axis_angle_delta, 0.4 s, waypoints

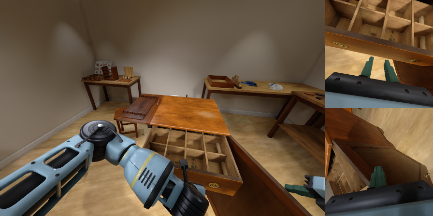R 512 -427 865, 50 36 -79, -33 -76 -56, 0. L 447 -21 854, 62 0 -78, 0 -100 0, 31. Base. Head 13 30. Camera 195 20 1354, 85 19 -50, 22 -98 0

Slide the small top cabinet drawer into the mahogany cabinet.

right position: 0.0 0.0 0.0
left position: 3.1 0.2 0.0; rotation: 0.10 -0.97 -0.23 0.5
